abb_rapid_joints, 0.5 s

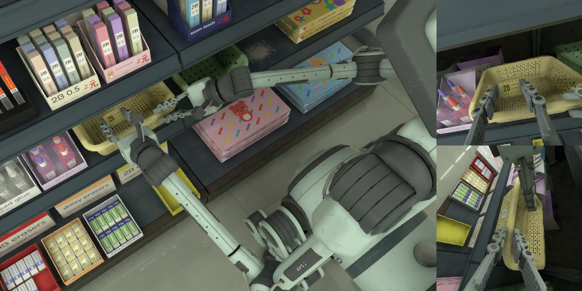R joints 48 -1 -71 79 -155 45 -29, 596 279 380, 49 65 -58, 76 0 65, 15. L joints -3 19 17 107 -145 40 -15, 632 397 407, 94 0 -35, 0 -100 1, 48. Torso joints 86. Camera 32 557 1271, 39 -33 -86, -59 -80 4
T_ROB_R: MoveAbsJ [47.7,-0.7,-70.9,78.5,-154.6,44.8,-29.0], vmax, fine, tool0;
T_ROB_R: g_MoveTo 15.1;
T_ROB_L: MoveAbsJ [-2.8,18.5,16.9,107.3,-145.2,40.5,-14.8], vmax, fine, tool0;
T_ROB_L: g_MoveTo 48.0;
Set_torso [86.0];

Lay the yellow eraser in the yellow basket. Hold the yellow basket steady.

T_ROB_R: MoveAbsJ [47.7,-0.7,-70.9,78.5,-154.6,44.7,-29.0], vmax, fine, tool0;
T_ROB_R: g_MoveTo 0.2;
T_ROB_L: MoveAbsJ [7.1,18.3,12.1,93.3,-148.2,40.7,-15.9], vmax, fine, tool0;
T_ROB_L: g_MoveTo 39.1;
